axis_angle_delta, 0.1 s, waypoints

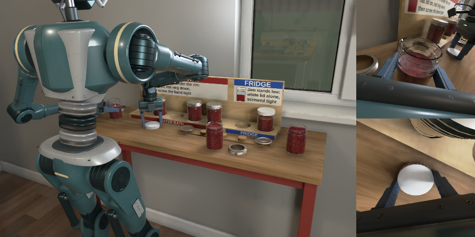R 410 -5 16, -1 0 -100, 61 -79 0, 71. L 453 241 54, 59 -79 -17, -80 -59 -2, 68. Base. Camera -659 -739 531, 82 45 -36, 47 -88 -5

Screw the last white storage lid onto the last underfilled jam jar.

right position: 0.0 0.0 0.1; rotation: 0.84 -0.54 -0.02 0.1; gripper: 6.1
left position: 0.0 0.1 0.0; rotation: -0.62 0.20 -0.76 0.5; gripper: 5.7
base: 0.0 0.0 0.0
